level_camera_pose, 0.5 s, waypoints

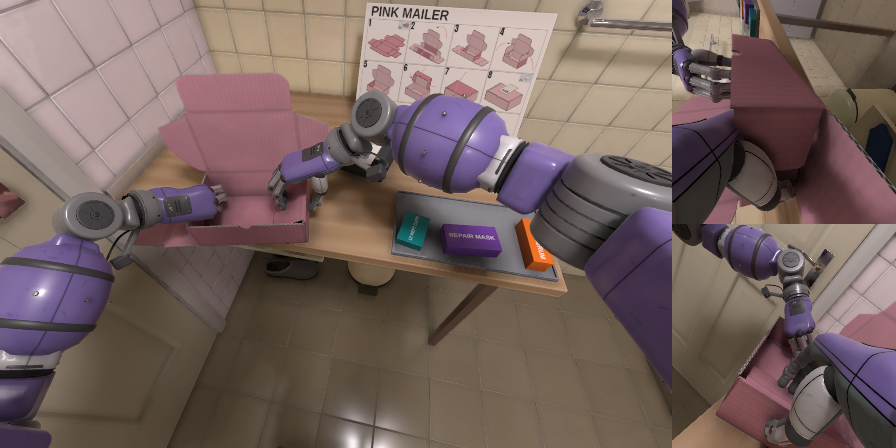R -76 409 363, -20 98 -1, -98 -20 -4, 41, tips 15 19 124, 21 75 126, 4 75 125, -13 75 121. L -270 447 402, -8 63 77, -99 1 -11, 0, tips 14 -37 123, 21 -50 124, 4 -51 125, -12 -53 121. Base. Head 7 53. Camera 1285, 0 79 61, 100 0 0
R481602341480598499402480496041t500500500i500500500m500500500r500500500 L433612350492563577401501489000t500500500i500500500m500500500r500500500 B500500500 E500500

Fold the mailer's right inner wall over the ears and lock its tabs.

R482604341490599499401490496040 L433615350492563577401501489000t502490497i500503499m501503498
